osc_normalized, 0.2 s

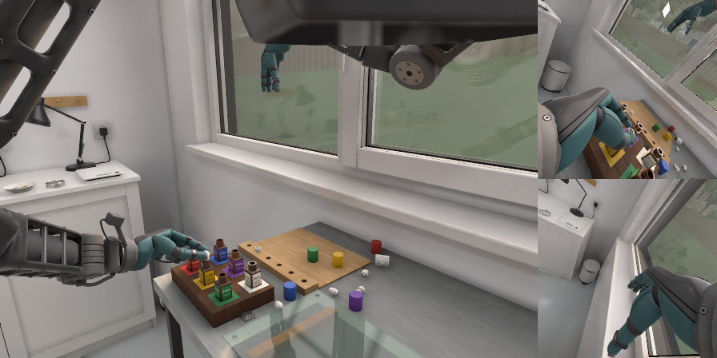R 672 -45 420, 0 0 -100, 100 1 0, 96, tips 15 -12 123, 21 106 124, 4 106 125, -13 107 122. L 342 209 100, -16 -92 -35, -99 16 4, 4, tips 16 -33 124, 16 -59 125, 7 -44 66, -10 -42 59. Camera -325 234 432, 93 -25 -27, -26 -96 -3

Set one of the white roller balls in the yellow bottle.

[0.000, 0.000, 0.000, 0.000, 0.000, 0.000, -1.00, 0.000, 0.000, 0.000, 0.000, 0.000, 0.000, 0.000, 0.000, 0.000, 0.000, 0.000, 0.000, 0.002, 0.003, -0.024, 0.000, 0.000, 0.000, 1.00, 0.000, 0.000, 0.000, 0.000, 0.000, 0.000, 0.000, 0.000, 0.000, 0.000, 0.000, 0.000]
